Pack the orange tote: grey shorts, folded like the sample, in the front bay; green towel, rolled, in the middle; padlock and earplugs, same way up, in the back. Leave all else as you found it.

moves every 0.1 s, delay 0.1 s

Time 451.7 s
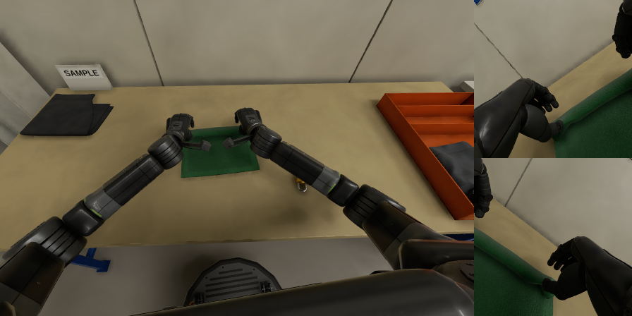C554 R504631383484587547481451585024t515527624i521566625m504567625r488567621l472569609e580610293 L458631377503587549503549413024t515473624i521434626m504433625r488433622l473432609e404607272 E492552

R499496510484500498500 L498496510484500497500
R498497510484499498500 L499497511484500497500
R498498511484500498500 L499497511483500498500
R498498511484500498500 L499498511483500498500
R498498512484500498500 L498498512484500498500
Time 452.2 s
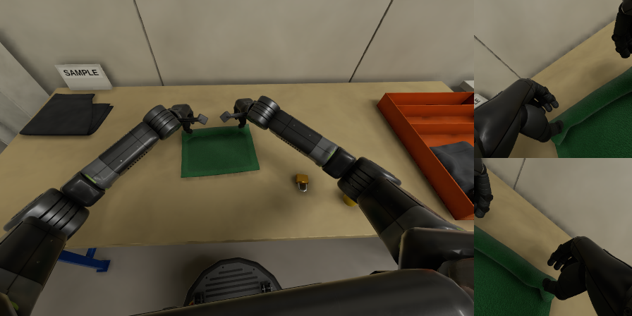C554 R503630388487597520479478595024t515527624i521566625m504567625r488567621l472569609e575599305 L457630381507597522505522403024t515473624i521434626m504433625r488433622l473432609e407597284 E492552

R498498512485500498500 L498498512485500498500
R498498511486500498500 L498498511487500498500
R499498508489500498500 L499498509489500498500
R499498505492500499500 L499499505493500499500
R500498502 L500498502496500499500
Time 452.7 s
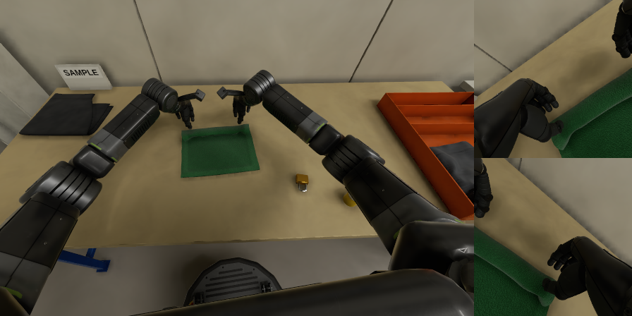C554 R502630392490599494478503598024t515527624i521566625m504567625r488567621l472569609e565590313 L456630386510599497505496400024t515473624i521434626m504433625r488433622l473432609e415588293 E492552

hold
hold
hold
R501501500499500500500t500497500i500503500m500503500r500503500l500503500 L499501499t500503500i500497500m500497500r500497500l500496500
R502503500498500500500t500495500i500504500m500504500r500505500l500504500 L498503499498500500500t500505500i500495500m500496500r500496500l500495500
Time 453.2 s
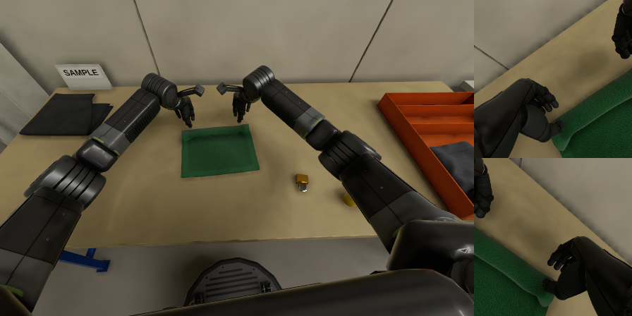C554 R502629393491599491478507597024t515527624i521566625m504567625r488567621l472569609e563589314 L456630387511599493505493400024t515473624i521434626m504433625r488433622l473432609e417587295 E492552

R503506500497500500500t500496500 L498506499497500500500t500504500i500496500
R503508499497500499500 L498507500497500500500
R502510499497500499500 L499509499498500500500
R501511500 L499510499
R501511500 L500511500
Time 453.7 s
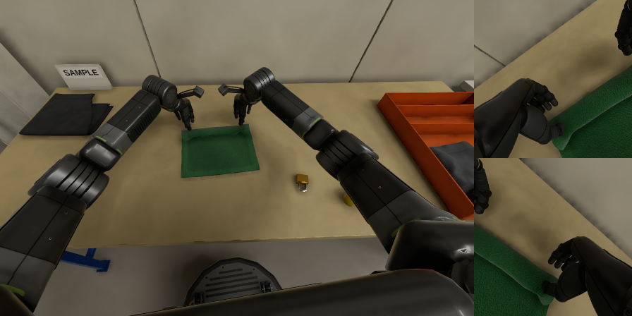C554 R503633393492599486478512597032t515523624i521570625m503571625r488571621l472573609e561588314 L455633387511599489505489401033t515477624i521430626m504429625r488429622l473427609e418587296 E492552

R500510500 L499510501
R500507501 L500507501
R500505501 L500505500
R500502500
hold
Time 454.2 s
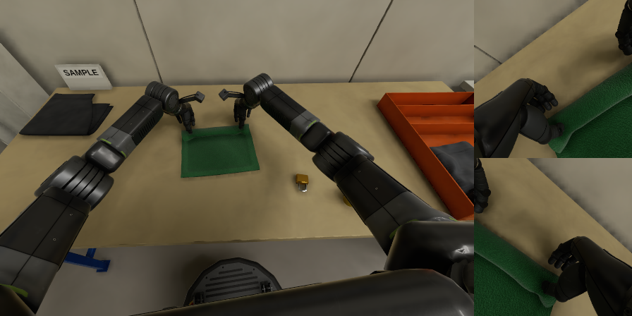C554 R503638394492599486478512597033t515523624i521570625m503571625r488571621l472573609e560589313 L455638388511599489505488401033t515477624i521430626m504429625r488429622l473427609e420588295 E492552

hold
L500499499
hold
R500499499 L500500499
R500501498 L501501499
R500503498 L501503498
R500504498 L501503498
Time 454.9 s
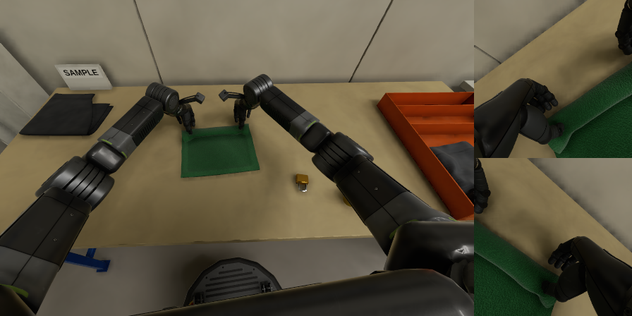C554 R503639394492599486478512597033t515523624i521570625m503571625r488571621l472573609e560590313 L455639388511599489505488401033t515477624i521430626m504429625r488429622l473427609e420588295 E492552

R500503499 L500503498
R499503499 L500503499
R499503498 L500504499
R499503498 L501504499
R500502498 L500504498
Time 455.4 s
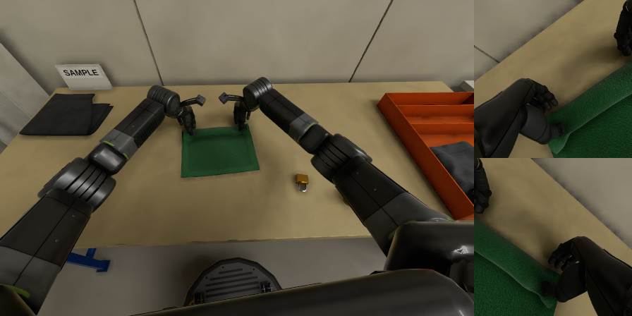C554 R503641394492599486478512597033t515522624i521570625m503571625r488571621l472573609e559591313 L456641388511599489505489401033t515478624i521430626m504429625r488429622l473427609e421589295 E492552

R500502499 L500503498
R500503499 L500503498
Lt500500501
L500503499
hold
